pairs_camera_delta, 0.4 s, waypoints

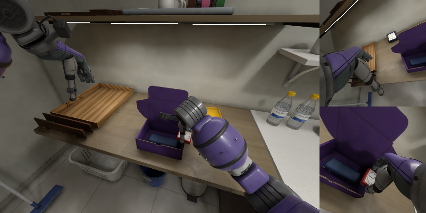R 103 117 553, 0 82 57, 31 -54 78, 55, tips 15 10 124, 21 80 126, 4 79 125, -13 78 121. L -235 -59 391, 0 82 57, 4 57 -82, 96, tips 15 12 123, 21 -106 124, 4 -106 125, -13 -107 122. Base. Camera 531, 0 -82 -57

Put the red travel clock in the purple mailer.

R: position x=-96 y=-22 z=+43 rotation rx=+0.4 ry=-0.5 rz=-0.5 grip=-15 thumb thumb_x=+0 thumb_y=+19 thumb_z=-2 index index_x=+0 index_y=-10 index_z=-1 middle middle_x=+0 middle_y=-6 middle_z=-1 ring ring_x=+0 ring_y=-2 ring_z=+0 | L: position x=+0 y=+0 z=+0 rotation rx=+0.0 ry=+0.1 rz=+0.0 | base forward=+0 left=+0 turn_left=+0.0
